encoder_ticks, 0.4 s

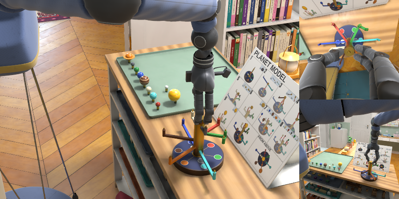R joints 116 58 -130 115 -69 4 -122, 657 -427 179, 0 0 -100, -10 -100 0, 30, tips 0 -27 177, 15 25 178, -15 25 178. Torso joints 772. Base. Camera 273 -1669 1047, 15 83 -53, 98 -18 -1
3366,2713,566,3354,1266,2097,660,30,0,-27,177,15,25,178,-15,25,178,772,0,0,2048

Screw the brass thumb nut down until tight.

3375,2708,547,3354,1279,2099,223,29,0,-27,176,15,26,178,-15,24,178,773,0,0,2048
